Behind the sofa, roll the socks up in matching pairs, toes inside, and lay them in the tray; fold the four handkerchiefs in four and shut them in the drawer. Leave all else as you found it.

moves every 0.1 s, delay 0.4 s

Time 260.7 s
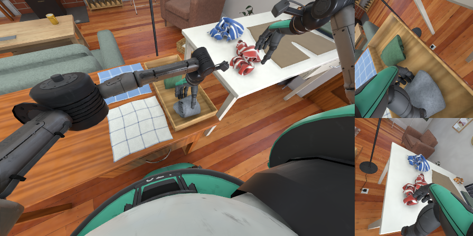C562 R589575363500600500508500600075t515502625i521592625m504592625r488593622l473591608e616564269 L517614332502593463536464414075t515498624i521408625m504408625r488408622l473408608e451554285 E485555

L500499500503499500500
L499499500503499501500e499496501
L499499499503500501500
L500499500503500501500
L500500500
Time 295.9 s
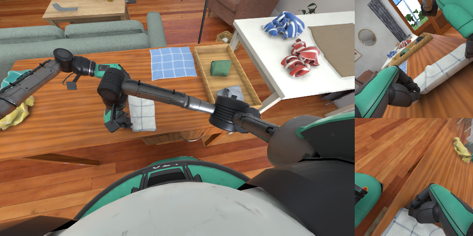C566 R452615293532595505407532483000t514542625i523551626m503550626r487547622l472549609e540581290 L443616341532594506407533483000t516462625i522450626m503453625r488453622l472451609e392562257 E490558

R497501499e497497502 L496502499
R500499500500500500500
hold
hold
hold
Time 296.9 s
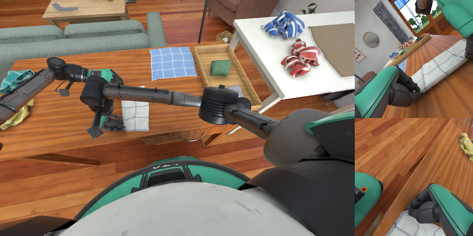C566 R443620291537593507409538483000t514542625i523551626m503550626r487547622l472549609e531574293 L434620339537593507409537483000t516462625i522450626m503453625r488453622l472451609e392563256 E490558

R499499499500500502500t502506496i498500498m501506499r500510500l499510501e504494506 L499498499500500502500t501491495i499497500m500491500r499488501l499489501
R499498500500500502500t501487500i499513500m501514500r499521502l500519500e503494506 L499498499t499509499i498486500m500484501r500484501l499483501
R499497500499501502500t500483500i499515499m500511499r500514500l500515500e503495505 L499497500500500502500t498515500i496489499m501481501r500484500l501483500
R499498500499501502500t501480501i499515499m500514500r501507499e503495505 L499498500499500502500t499518501i498483500m501486500l501490499
R499498500500500502500t500491500i499507499m500507500r501504498l501505499e503494506 L499497500499500502500t500509501i499492500r500494499l501494499
R499497500500500502500t500498500i499502500m500504501e503494506 L499497499500500502500t500502500m500498500
R499496499500500502500i500499501e503494505 L499497499500500502500i500501499
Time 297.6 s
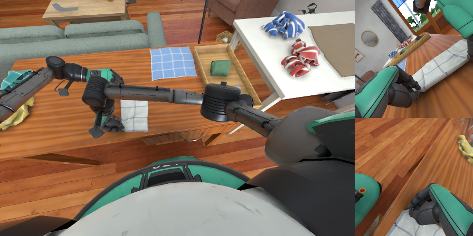C566 R443620291534594507408535483000t514542623i522555626m504556625r487557623l471558610e532572295 L434620339535594507408535483000t516459623i523445626m503446625r487443623l471442610e391563255 E490558

R499496499500500502500l500501500e503494505 L499496500500500502500
R500496500499500502500e504494505 L500496500499500502500
R500496500499500502500e504494505 L499496499499500502500
Re502496503
hold
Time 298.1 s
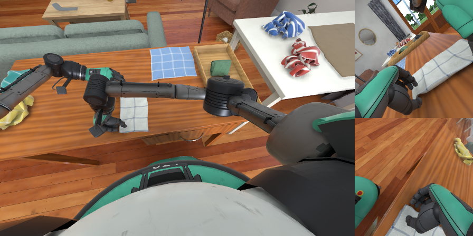C566 R442618291531595506407532483027t515526624i521568625m504568625r488568621l473569609e534569298 L433618339531595506407532483027t515474624i521432625m504433625r487432622l472430609e391561255 E490558

hold
hold
R501491501500502503500 L501491500500499502500
R502483501500503505500 L502483501499497505500
R503479500499503506500 L502479501499496506500e491485496
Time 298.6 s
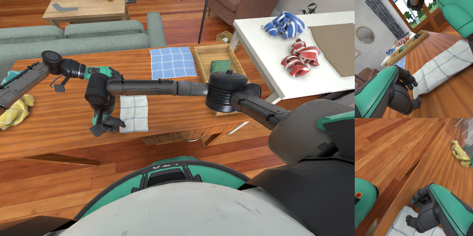C566 R442617290529596505406529483026t515526624i521567626m504568625r488568621l473570609e535567300 L433617339529596505406529483026t515474624i521433625m504433625r487432622l472430609e390560255 E490558

R503479500499504505500 L501480500499496505500
R502480501499504505500 L501479500499496505500
R502481501499504505500 L501481500499496505500
R502488500 L501488500
L500495500500499501500
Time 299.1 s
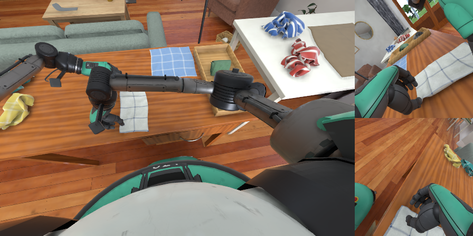C566 R442611291522597503403522487026t515526624i521567626m504568625r488568621l473570609e538567301 L433611339522597505405523478026t515474624i521433625m504433625r487432622l472430609e388557254 E490558

L500500500
hold
hold
hold
R515492511501504502500t500498500i500502500m500502500r500502500l500502500 L503493501500496501500t500502500i500498500m500498500r500498500l500498500
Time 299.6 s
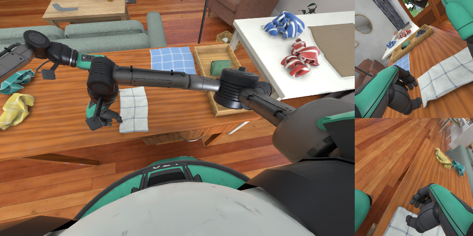C566 R443604291517599501402517491026t515526624i521567626m504568625r488568621l473570609e542567302 L433604339517598505405517474026t515474624i521433625m504433625r487432622l472430609e385553253 E490558

R529485522501508503500 L506487504499492501500
R537482527500510503500 L508484506499490502500
R536483527500510503500 L509486507499490502500
R535484527500510502500 L509487508499490502500
R535486528500510502500 L509489509499490502500
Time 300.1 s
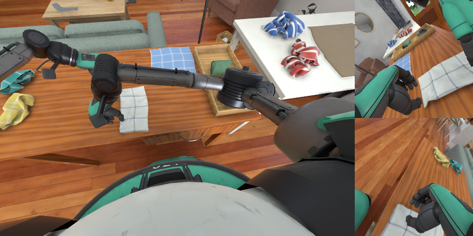C566 R447602294516599502401516495028t515525624i521568626m504569625r488569621l473571609e545567303 L434603340516599506406517470028t515475624i521432625m504432625r487431622l472429609e385552253 E490558

R535488529500510502500 L510491510499490501500
R535490529500510503500e536493496 L510493511499490501500
R534494529500510503500e534493494 L511494512499490502500
R534496530501510502500 L512497513499490502500
R536498530501509501500 L513499515499490501500
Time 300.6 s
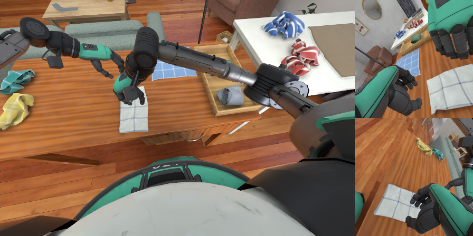C566 R466594309510600499401510513030t515524624i521569626m504570625r488570621l473572609e565565304 L438596344511599506413513453030t515476624i521431625m504431625r487430622l472428609e384549253 E490558

R537499531501509501500 L514500517499490501500e508496514
R539500532500510501500 L516500520500490502500
R541500532501510502500 L518501522500489502500
R541500533501510501500 L518502523499489501500
R539499533501510501500 L519501524499490501500
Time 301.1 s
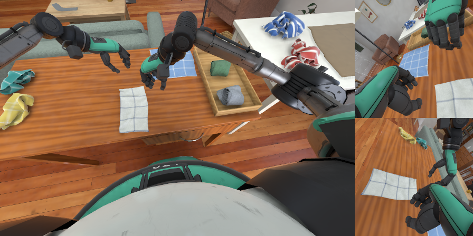C566 R482592324506600499405506529030t515524624i521569626m504570625r488570621l473572609e583562300 L443595351508600505422510439030t515476624i521431625m504431625r487430622l472428609e387548258 E490558

R536499534501510501500 L518501526499490501500
R534500534501510501500 L518502526499489501500
R530500534501510501500 L517503525500489501500
R524499534501510502500 L516503524500489502500
R517499535501510502500 L514503523500490502500
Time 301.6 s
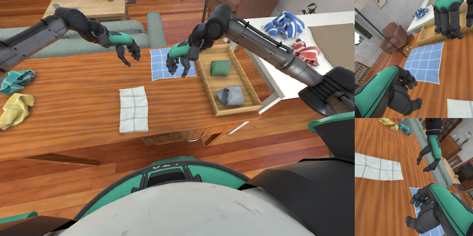C566 R505592343502600499412503548030t515524624i521569626m504570625r488570621l473572609e597559294 L453595364505600504436506424030t515476624i521431625m504431625r487430622l472428609e394547269 E490558

R511500535501509501500 L512503521499490501500
R506503536501509500500 L510505520499491501500
R503506538501509500500e482499515 L510506519500492501500
R501511541501509500500 L510508518500492501500
R500514543501509500500 L509510518500492501500
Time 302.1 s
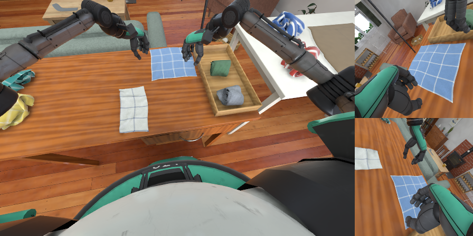C566 R517592362499600500422500563030t515524624i521569626m504570625r488570621l473572609e601557292 L461597377502600503452503413030t515476624i521431625m504431625r487430622l472428609e407547280 E490558

R499518544501509500500 L508511517499492500500
R497519545501509500500 L507512517499493500500
R495521547501509499500 L506513516500493501500
R494520545501508499500 L505513515500493501500
R496513528501505500500 L503509509500495501500
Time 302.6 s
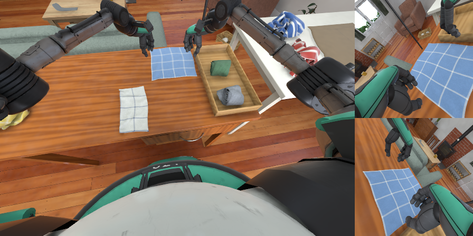C566 R518598383499600500433500575030t515524624i521569626m504570625r488570621l473572609e590557299 L467601387501600501466501406030t515476624i521431625m504431625r487430622l472428609e420547287 E490558

R498504510
hold
hold
L500499500
hold
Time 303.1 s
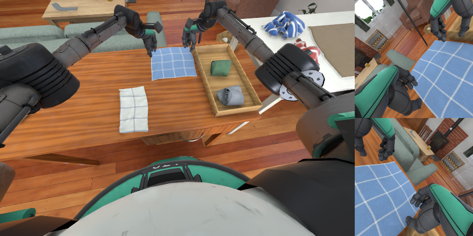C566 R516607402499600499443501582030t515524624i521569626m504570625r488570621l473572609e569556307 L469607393500600499476499403030t515476624i521431625m504431625r487430622l472428609e435547291 E490558

hold
R500500500
hold
hold
hold
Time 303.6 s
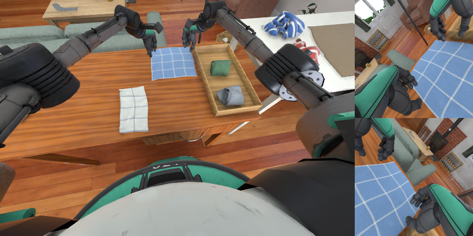C566 R516607402499600500443500582030t515524624i521569626m504570625r488570621l473572609e569556308 L469607393500600500476500403030t515476624i521431625m504431625r487430622l472428609e435547291 E490558

R500508499 L500508500
R500517497 L500517500
R501522496500501499500 L501522500500500499500
R501521497 L501521500
R501520497 L501521500
R501519496 L501520500
R500512498 L501512500
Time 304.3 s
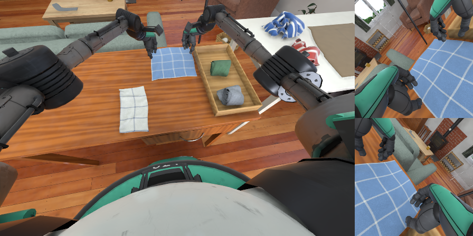C566 R516610402499600500443500582030t515524624i521569626m504570625r488570621l473572609e569557307 L469610393500600500476500403030t515476624i521431625m504431625r487430622l472428609e437549291 E490558

R500504499
hold
hold
hold
L500500500
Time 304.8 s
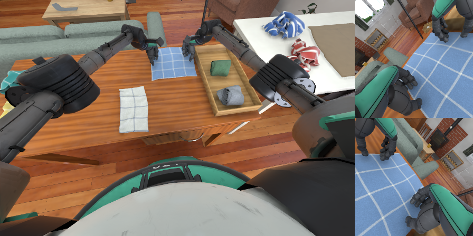C566 R517620400500600500444500583030t515524624i521569626m504570625r488570621l473572609e567561306 L470621393501600499476500403030t515476624i521431625m504431625r487430622l472428609e444552291 E490558

R500500500
R500501500 L500501500
R500502500 L500503500
R500503500 L500503500
R500503500 L500503500
R500503500 L499503500
